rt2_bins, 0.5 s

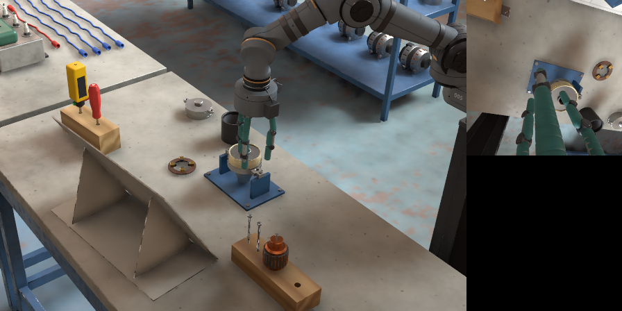R 631 -264 945, 3 0 -100, 85 -52 2, 67. Base. Camera 1571 839 1953, -51 -64 -57, -79 61 2

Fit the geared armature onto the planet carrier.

0 170 211 135 131 121 98 98 128 128 128
